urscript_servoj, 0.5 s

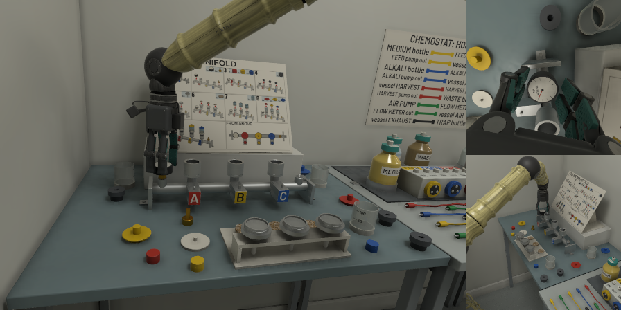R joints 117 0 34 69 144 58 171, 894 48 111, 0 0 -100, 74 -68 0, 58. Torso joints 616. Camera 215 298 362, 79 -54 -29, -54 -84 8
servoj([2.0377, -0.0045, 0.5986, 1.2024, 2.5108, 1.0103, 2.9840])
rq_move(124)
set_torso([0.616])

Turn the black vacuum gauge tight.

servoj([2.0265, 0.0053, 0.6220, 1.2030, 2.4713, 1.0208, 2.8601])
rq_move(128)
